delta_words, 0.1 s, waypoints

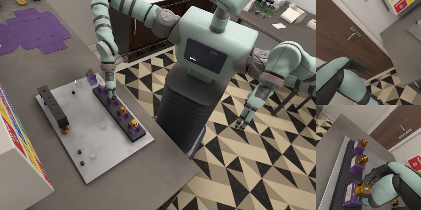R -110 691 595, -1 100 -2, 17 -2 -99, 18, tips 13 23 104, 21 53 105, 6 54 105. L 338 473 373, 0 100 0, 50 0 87, 81, tips 13 10 103, 18 -89 104, 3 -90 105. Base. Camera 784, 11 77 63, 99 -14 0

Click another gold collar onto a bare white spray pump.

R right 0 close 14t501513497i499495499m500494498 L right 0 tipaway 0 B500500500
